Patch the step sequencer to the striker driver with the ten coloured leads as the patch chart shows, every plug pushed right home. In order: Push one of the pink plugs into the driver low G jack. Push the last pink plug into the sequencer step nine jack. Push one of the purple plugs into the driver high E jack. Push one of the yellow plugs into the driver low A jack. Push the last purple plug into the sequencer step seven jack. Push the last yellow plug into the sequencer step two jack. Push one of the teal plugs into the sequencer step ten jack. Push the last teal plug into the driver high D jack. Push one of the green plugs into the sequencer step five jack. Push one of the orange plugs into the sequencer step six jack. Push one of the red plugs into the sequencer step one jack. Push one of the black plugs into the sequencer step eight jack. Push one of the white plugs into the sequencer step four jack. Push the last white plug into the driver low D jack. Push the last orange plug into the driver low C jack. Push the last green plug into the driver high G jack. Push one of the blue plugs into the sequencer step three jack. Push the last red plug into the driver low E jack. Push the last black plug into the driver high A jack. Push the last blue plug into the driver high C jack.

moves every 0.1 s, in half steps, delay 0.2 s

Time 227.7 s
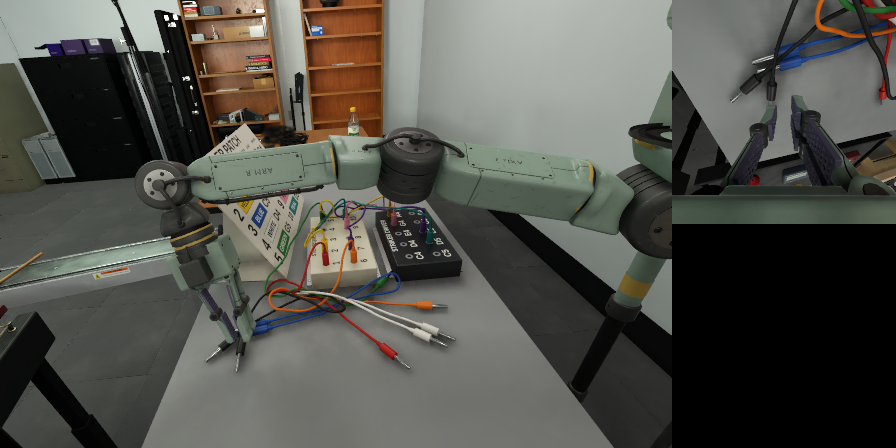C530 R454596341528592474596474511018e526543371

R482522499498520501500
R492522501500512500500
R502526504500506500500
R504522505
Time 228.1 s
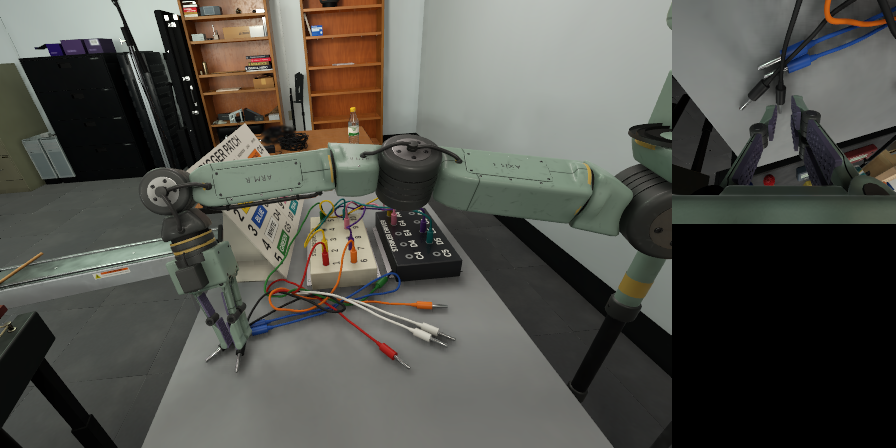C530 R451600341525592469596474499018e526545370

R503516503
R503510501
R503506503
R501500513
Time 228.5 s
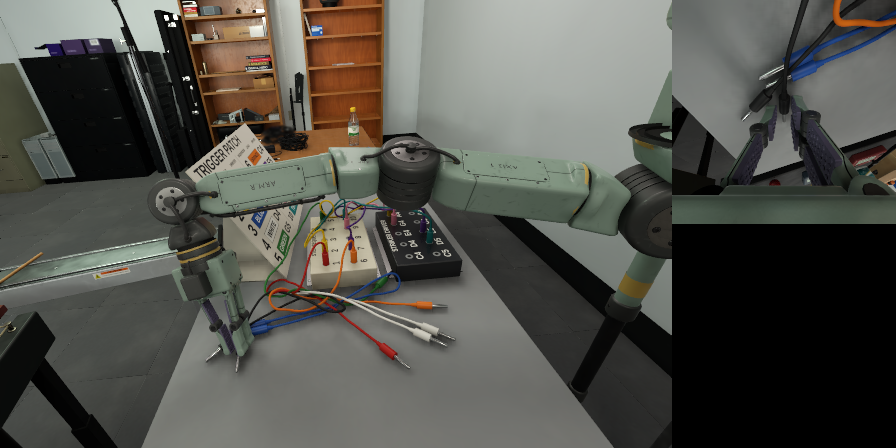C530 R452605341524592468596473496018e526547374

R499496520
R498498516
hold
R500502500
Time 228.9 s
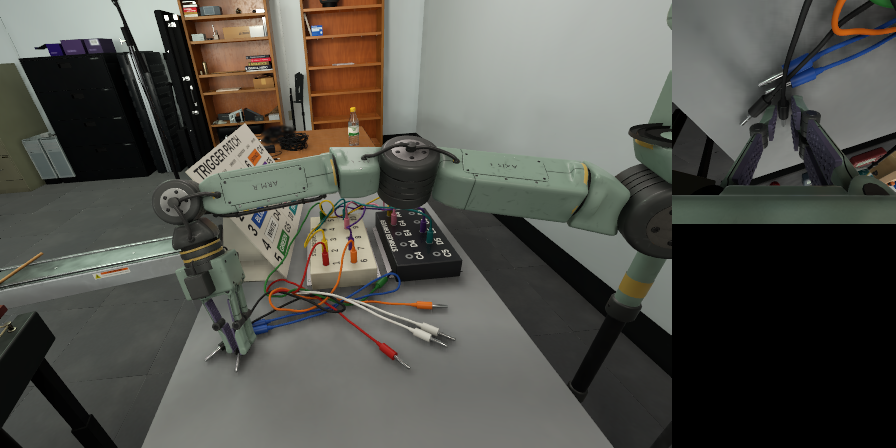C530 R452605344524592468596474496018e527547375

hold
R500500500500500500482
hold
hold
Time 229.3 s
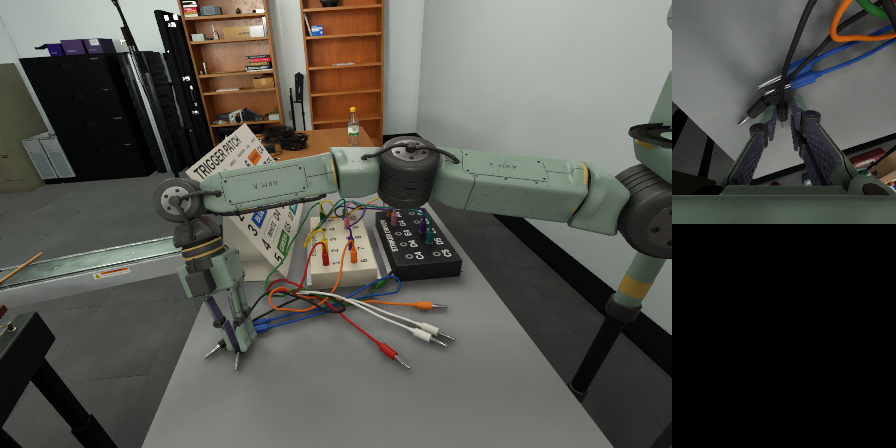C530 R452605344524592468596474496018e527547375

hold
hold
hold
hold
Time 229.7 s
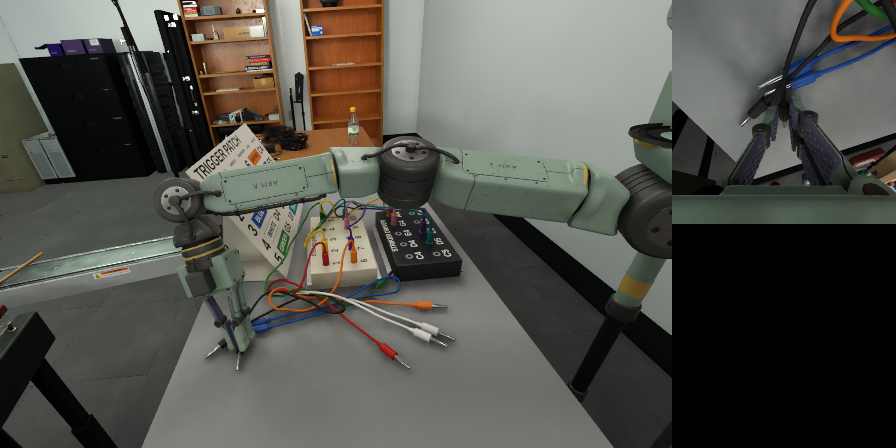C530 R452605345524592468596474496013e527547375

hold
hold
R500484500
R501466502
R503442501503498503500
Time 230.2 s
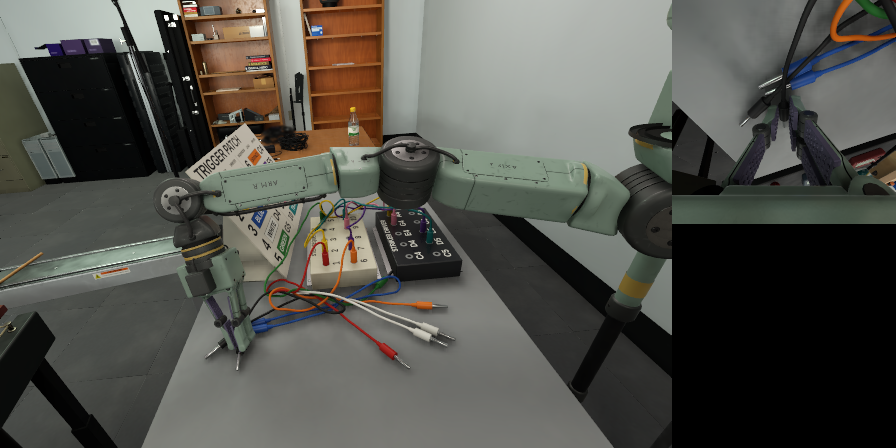C530 R452605345524592468596473496013e527547375

R505428502509494505500
R506422504519490510500
R509428507526486511500
R513436512531484513500
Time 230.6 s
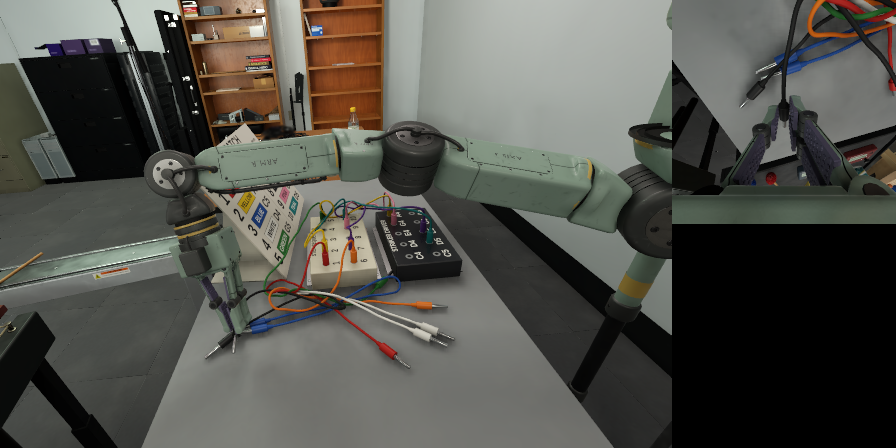C530 R453591345522594475597477498013e528538375

R518440518532482515500
R523442525532482515500
R530444531532482515500
R536446541532484515500e542438539
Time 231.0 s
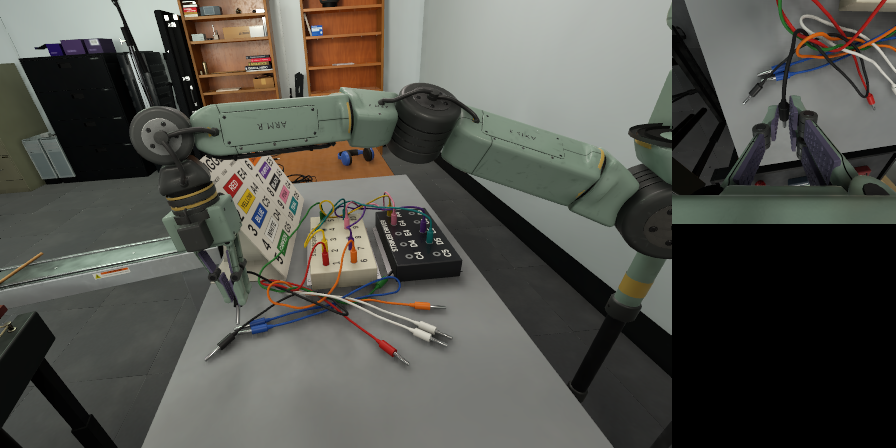C530 R456578348513599499599487506013e533524377

R542450550531484513500e542456550
R546454559529484514500e543472563
R550458566531482513500e546484572
R556460574531484513500e548498580
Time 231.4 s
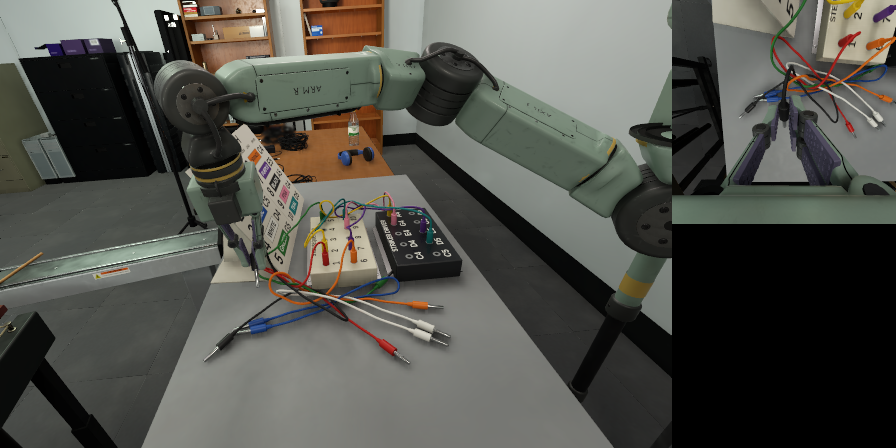C530 R463569356503598520599494514013e540515384

R559466577531484513500e551500579
R561474581531484513500e558504578
R565478586532484515500e570492573
R566488588531484513500e575500573
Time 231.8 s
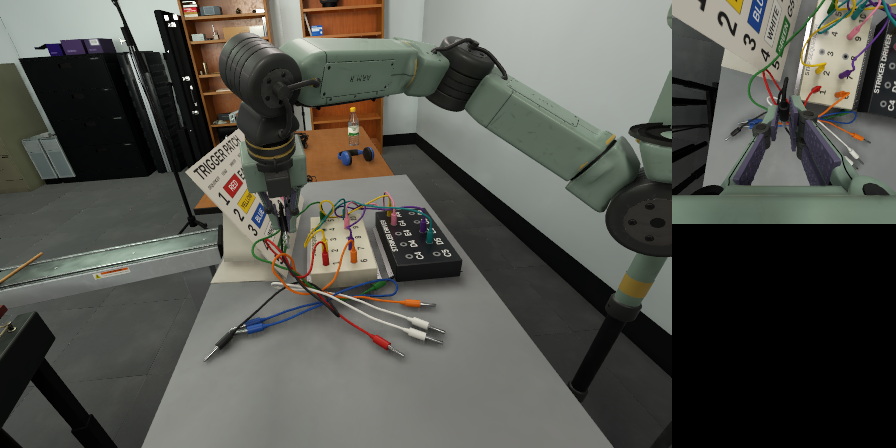C530 R475561371489591540597500526013e551513400

R565494586531484513500e573508570
R562504583533484512500e578508565
R558512578532486515500
R555522571532486515500e579502546
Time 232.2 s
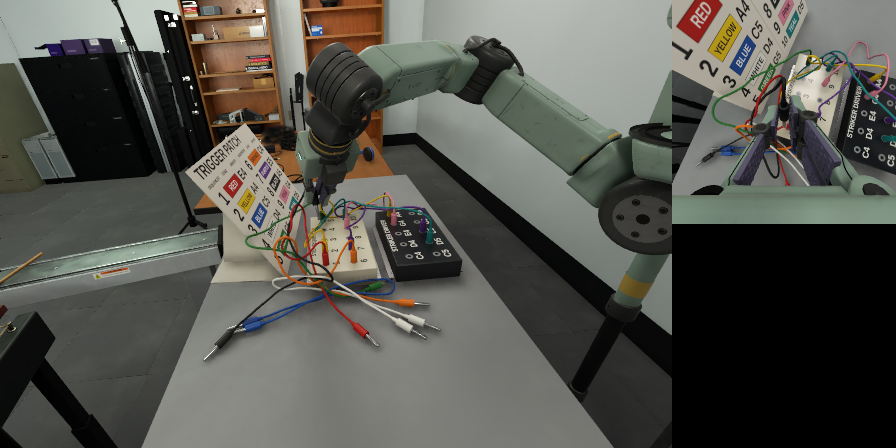C530 R489559388474578557593503538013e567514415

R550530564531484513500e565528549
R542542556531484513500e554534543
R534552547529486514500e548522532
R526562533522490511500
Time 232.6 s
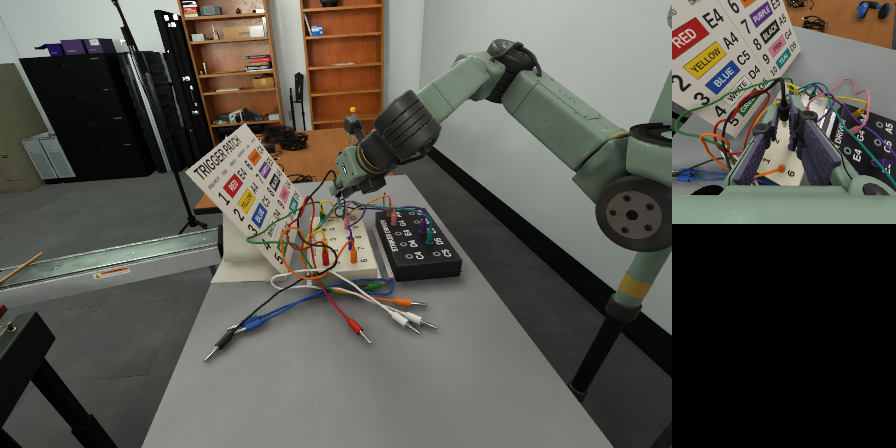C530 R500564402460560569587502549013e583516425

R516562517513494506500
R507552508
R503536503
R501520502
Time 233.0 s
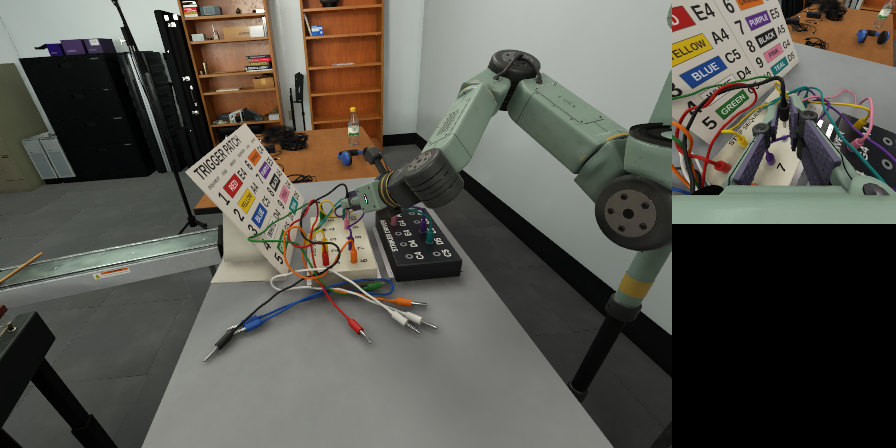C530 R505577408452547574584500555013e588521430

R500510500
hold
hold
hold
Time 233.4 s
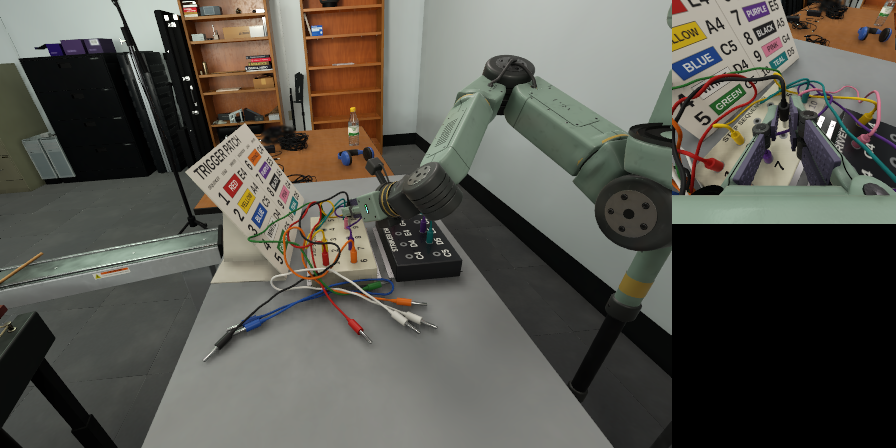C530 R505580408452547574584500555013e588523430

hold
hold
R500512500497500503500
R499526498496502506500
R499532498
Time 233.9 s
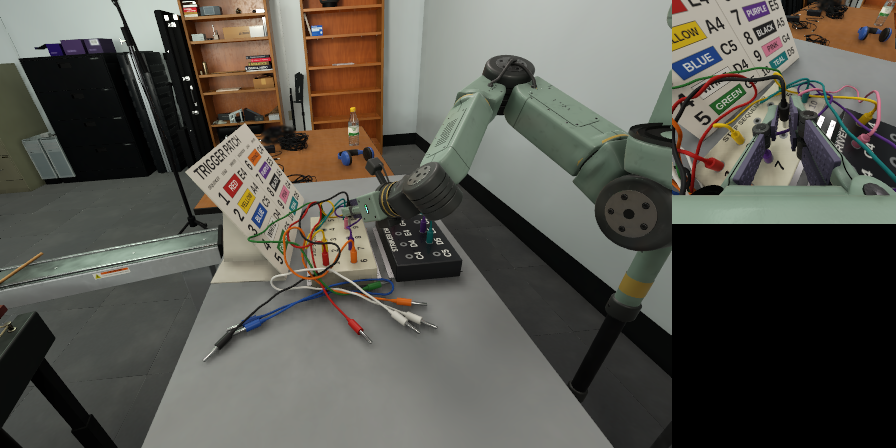C530 R505580408452547574584500555013e587523430

R501530497
R502528499
R500526500497500499500
R498520501488500492500
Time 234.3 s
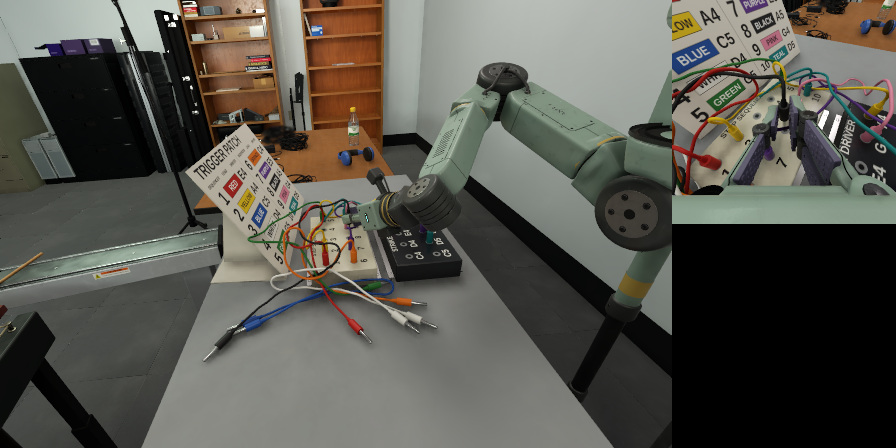C530 R505585408451547573584503554013e585526431

R500514500476500484500
R500508500469500478500
R500506500467500477500
R500506500464500476500
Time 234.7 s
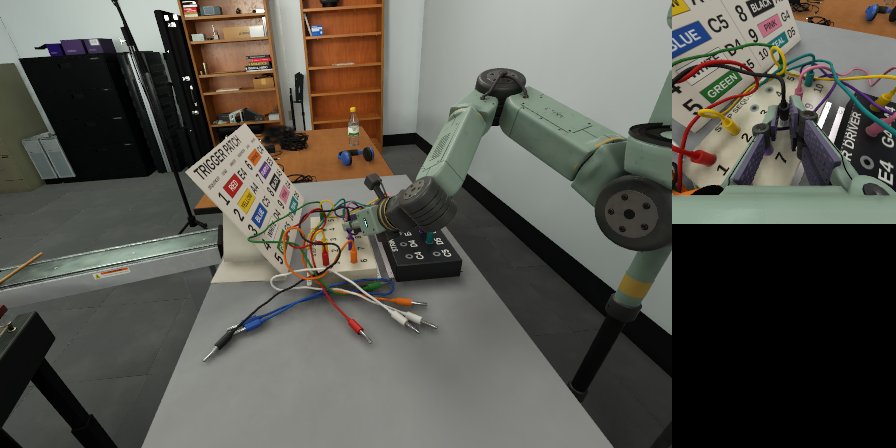C530 R505589408455558568584503553013e589529433

R500508500467498477500
R500516500479498485500
R501526497491500493500
R501530497
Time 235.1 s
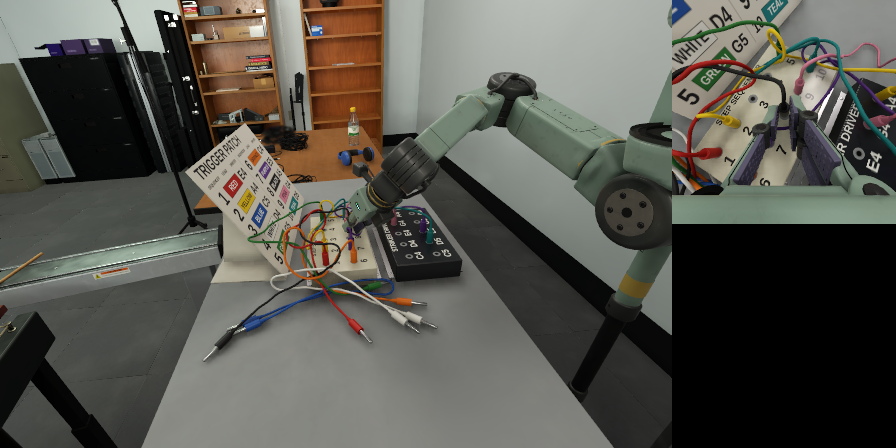C530 R505589408464576554585502553013e593531435

R503530497
R503534497
R503534497
hold
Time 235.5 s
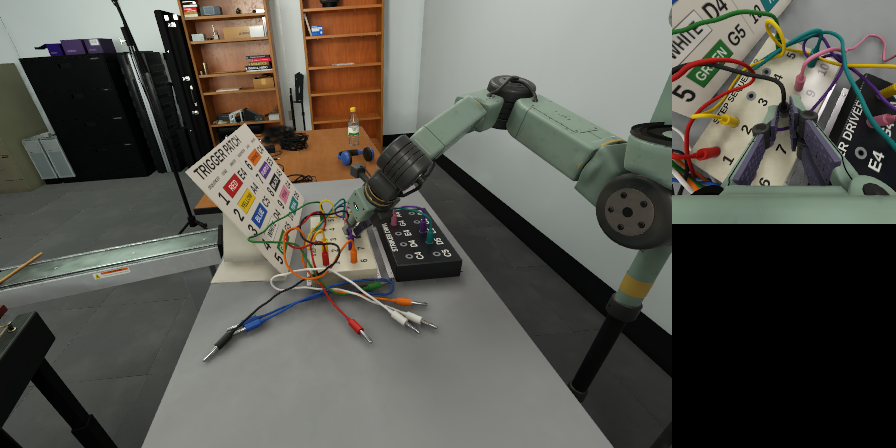C530 R504591408465577553585503553013e593533436

hold
R501512497497500499500
R499502498500500500510
R499500498500500500507
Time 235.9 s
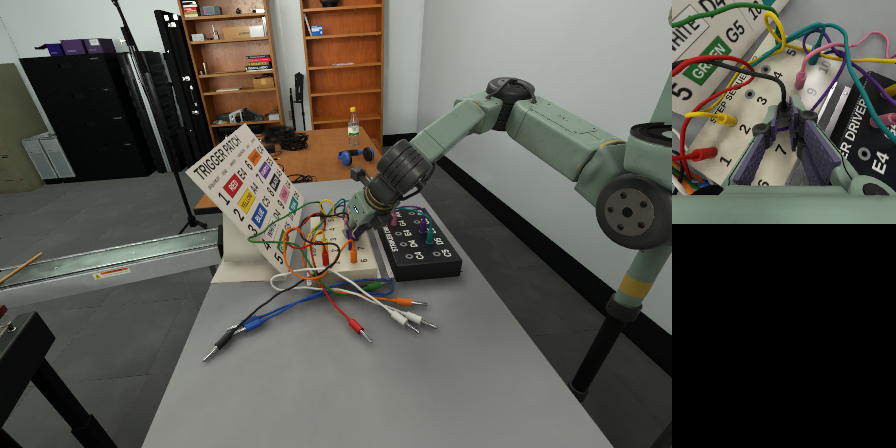C530 R504593408465577553585503553013e593533436

hold
hold
R501502502503500501500
R502496499514498507500
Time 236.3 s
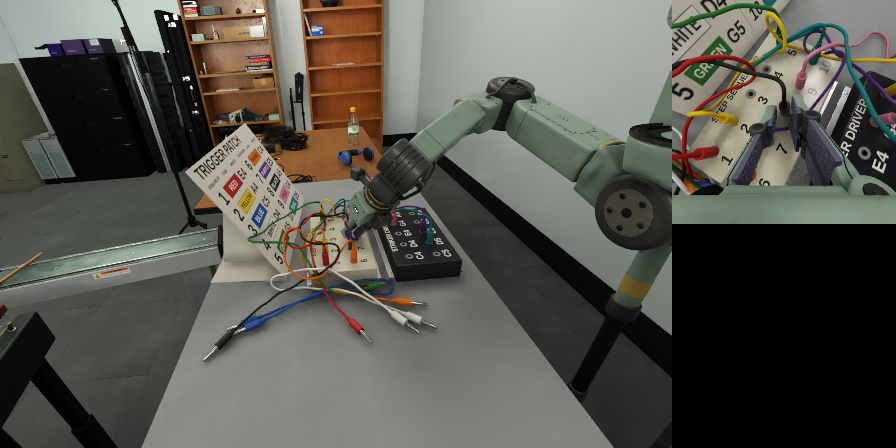C530 R504592408465577553585503553019e593533436

R502492499525498514500
R501490497530496516500
R501490497530496516500
R502492499522498511500
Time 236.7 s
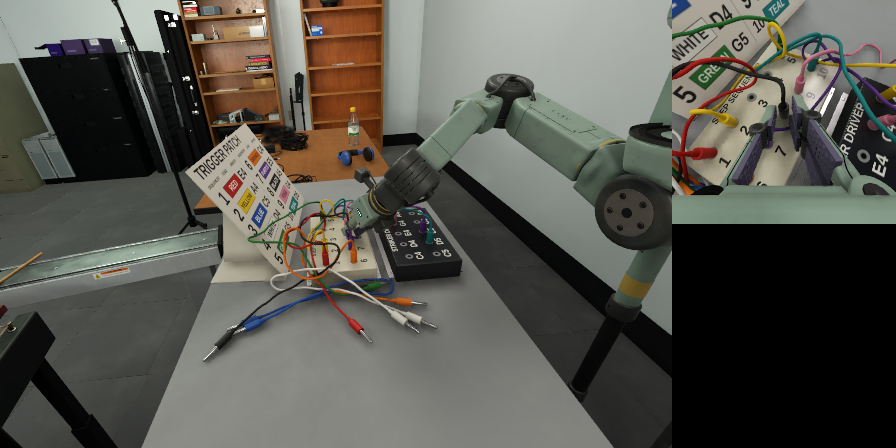C530 R505591408459567562584502554019e591530434

hold
hold
hold
hold
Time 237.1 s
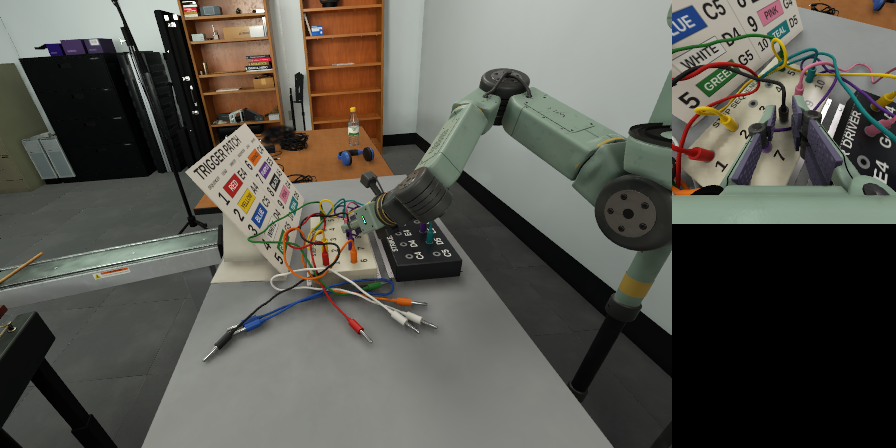C530 R505590408455559567583500555020e588529433

R500500500487500490497e514496503
R498502501475500482500
R499502503468500479500
R499502503468498480500
R499500503480498487500
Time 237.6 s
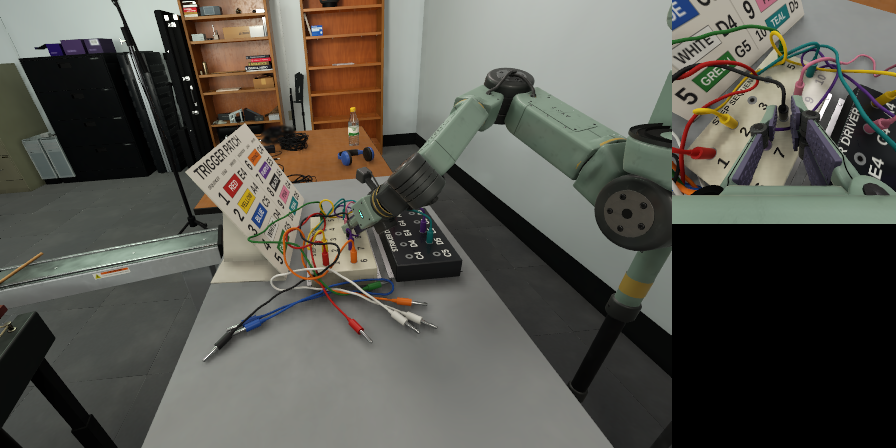C530 R505590408460569560583500555017e591529434

hold
R499500498499500498500
hold
R500500500500500500483
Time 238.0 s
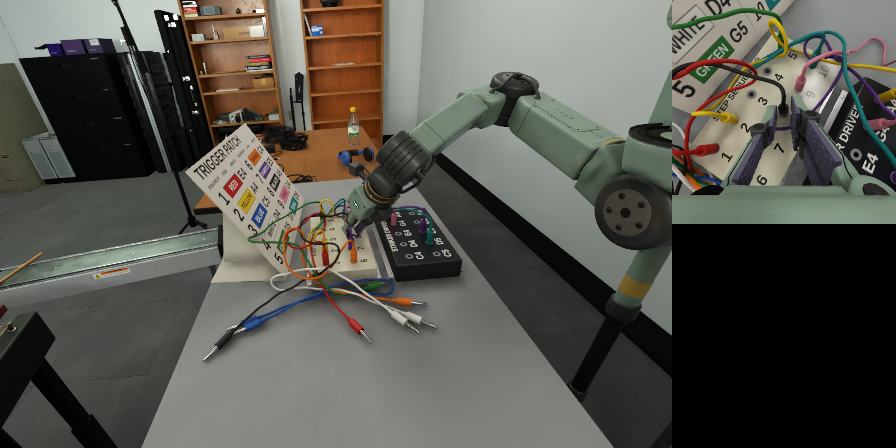C530 R505590408466579551583500556017e594531435

hold
hold
hold
hold
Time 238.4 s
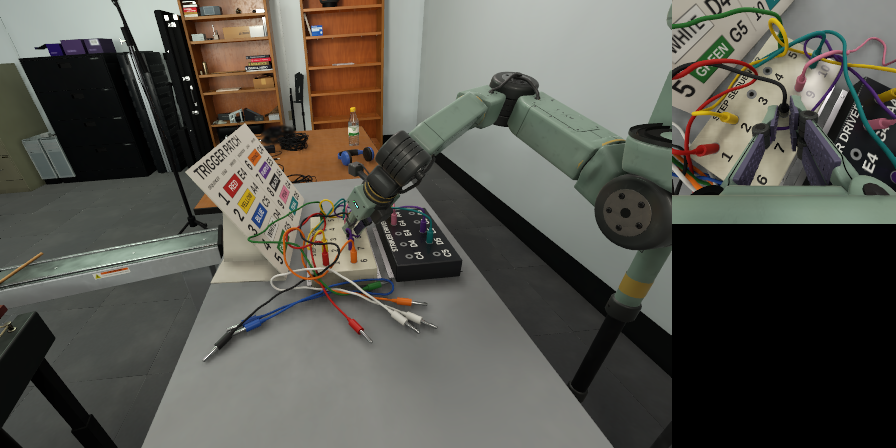C530 R505590408466579551583500556014e594531435

hold
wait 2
R500508500
R500514500
R500522500
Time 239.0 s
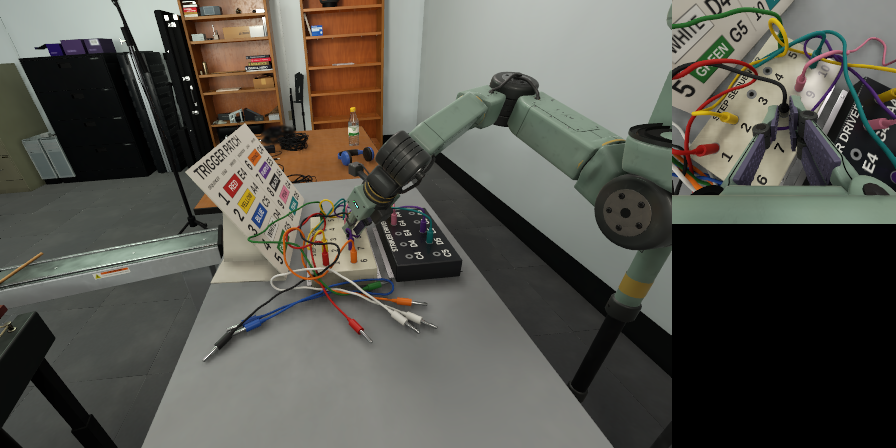C530 R504590408466579551583500556013e594531435

R500526500
R500530500
R500532500
R500534500
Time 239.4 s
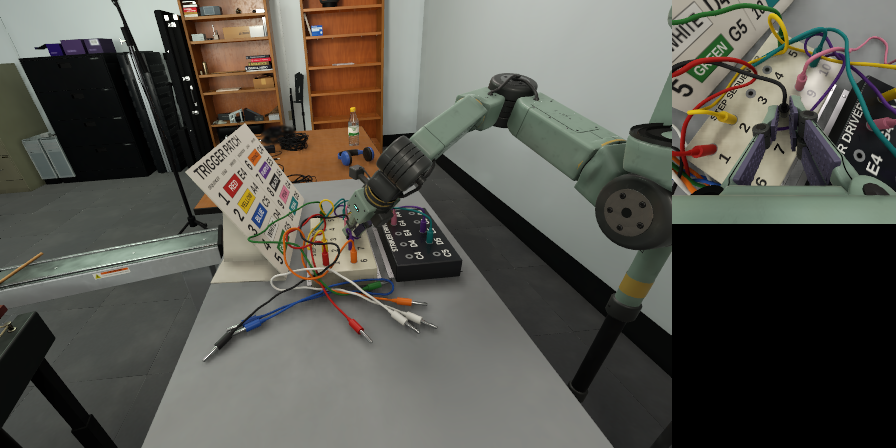C530 R504592408465578552583500556013e593531435

hold
hold
hold
R500514500497500497500
R499502498500500500510
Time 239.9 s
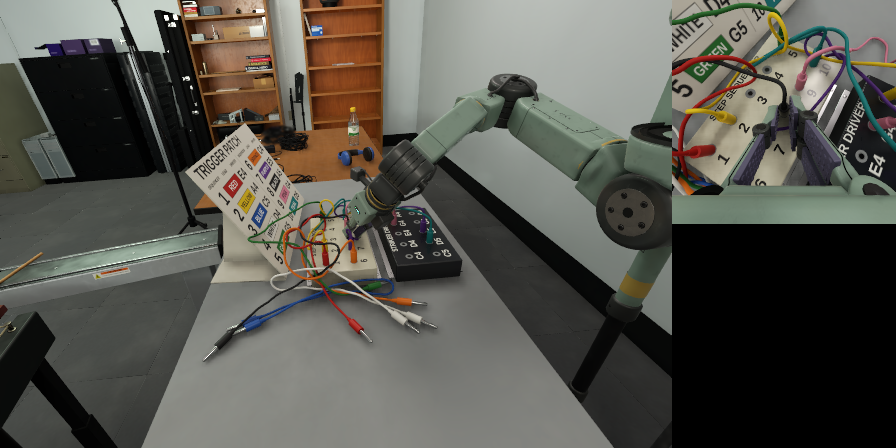C530 R505592408464577553583501556013e593532435

R499500498500500500508
hold
R500500500
R502498499
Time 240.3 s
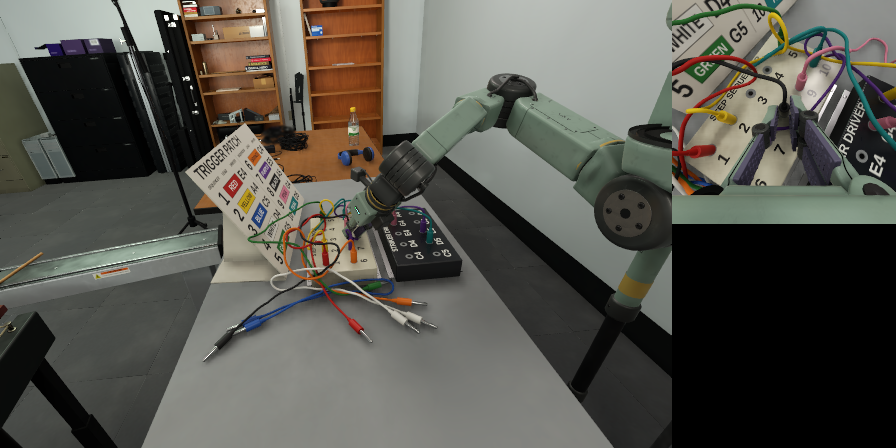C530 R504592408464576554583501556018e593531435

R507488491
R514474481
R520458470
R524446464
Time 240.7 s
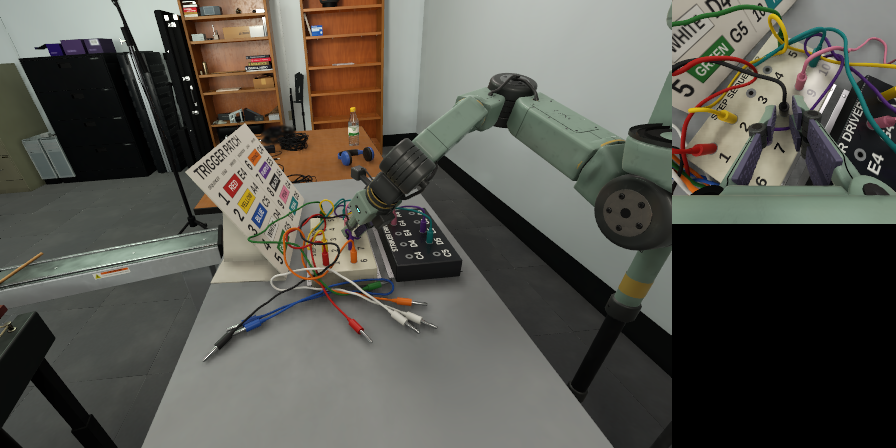C530 R505590407464577553583501556020e594530435

R523444467
R519442473499500498500
R515430474495500493500
R514412471490500487524
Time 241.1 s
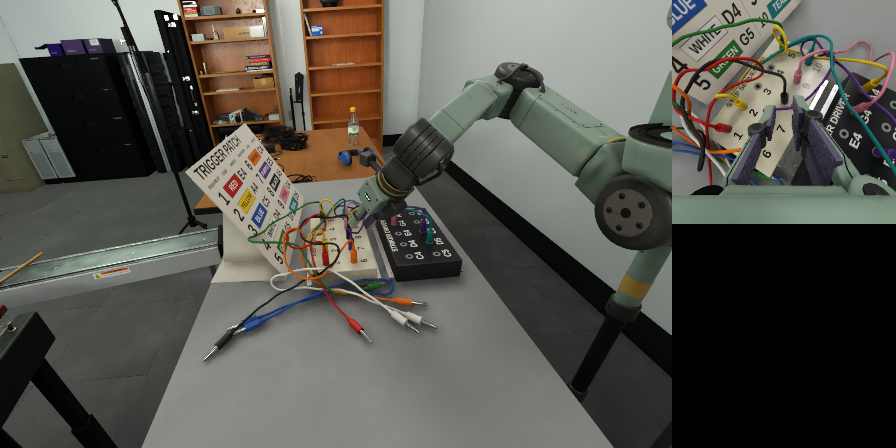C530 R510580400464577553583501556021e594524433

R512408465481500473500
R509422458471500460500
R509446442465498451500
R511466426463498450500
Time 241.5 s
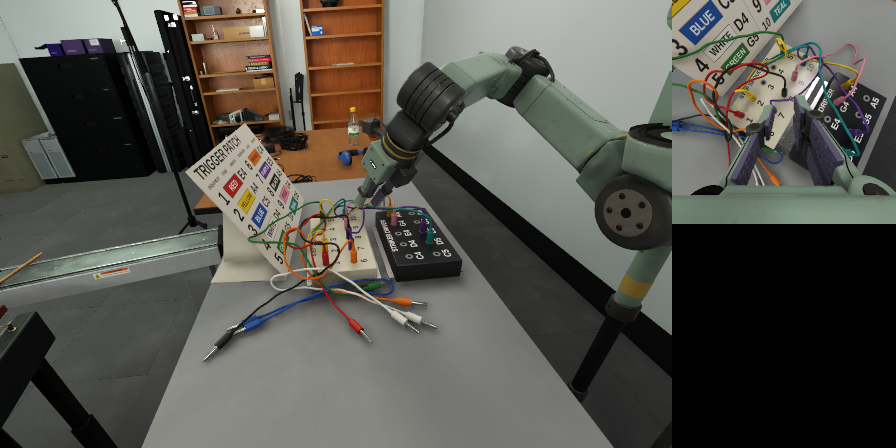C530 R512565395471583547583497556028e593519430

R512496413463498452500
R514526408463498452472
R515552410467498455500
R516566416470498458500
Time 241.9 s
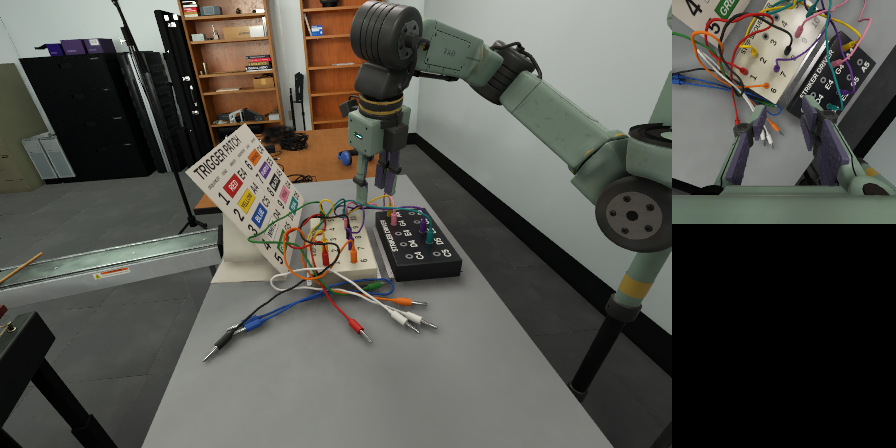C530 R514557381500597523579486559045e580517425

R513578426472498462500e442548485
R510588433472500462500e452546487
R508594449473500466500e458554491
R504596462475500469500e467546492
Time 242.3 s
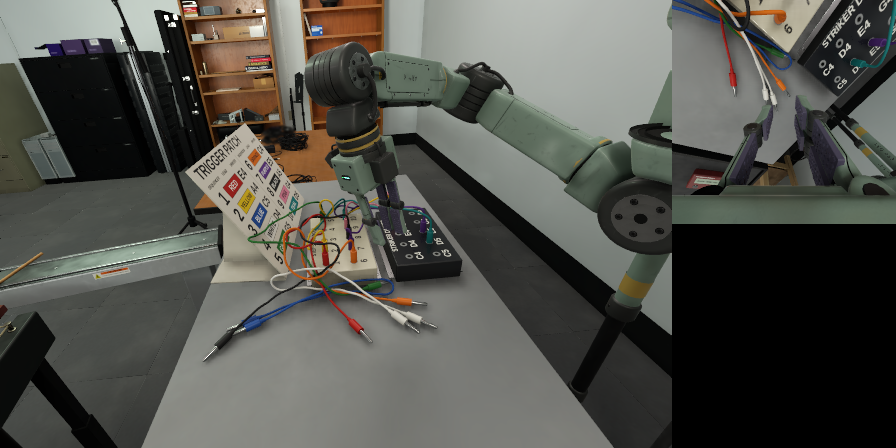C530 R517572362532595499572476565020e564528420

R503592475483500479500e477542496
R501574487492500490500e487534501
R500552496
R500534500498500501500
